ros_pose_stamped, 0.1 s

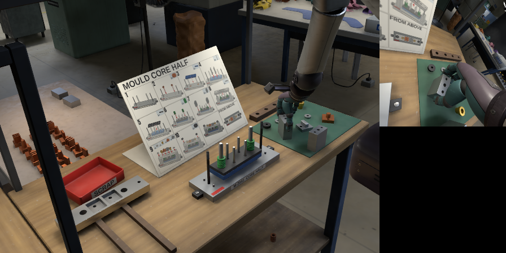R 617 -136 53, 0 0 -100, 91 -41 0, 55, tips 15 12 124, 21 82 125, 4 82 125, -12 76 121, -27 89 109. Base. Camera -212 664 702, 76 -41 -50, -50 -87 -6
pose: {position: {x: 0.6165, y: -0.1360, z: 0.0531}, orientation: {x: -0.840, y: -0.543, z: 0.000, w: 0.000}}
gripper: {position: 0.0548}
thumb: {thumb_x: 0.0152, thumb_y: 0.0123, thumb_z: 0.1244}
index: {index_x: 0.0211, index_y: 0.0819, index_z: 0.1253}
middle: {middle_x: 0.0039, middle_y: 0.0823, middle_z: 0.1254}
ring: {ring_x: -0.0121, ring_y: 0.0764, ring_z: 0.1213}
little: {little_x: -0.0274, little_y: 0.0892, little_z: 0.1092}
base: {forward: 0.0000, left: 0.0000, turn_left: 0.000}

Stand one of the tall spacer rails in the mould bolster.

pose: {position: {x: 0.6161, y: -0.1363, z: 0.0541}, orientation: {x: -0.840, y: -0.543, z: 0.000, w: 0.000}}
gripper: {position: 0.0375}
thumb: {thumb_x: 0.0191, thumb_y: 0.0560, thumb_z: 0.1113}
index: {index_x: 0.0201, index_y: 0.0565, index_z: 0.1211}
middle: {middle_x: 0.0039, middle_y: 0.0670, middle_z: 0.1223}
ring: {ring_x: -0.0121, ring_y: 0.0759, ring_z: 0.1213}
little: {little_x: -0.0282, little_y: 0.0882, little_z: 0.1095}
base: {forward: 0.0001, left: -0.0002, turn_left: 0.000}
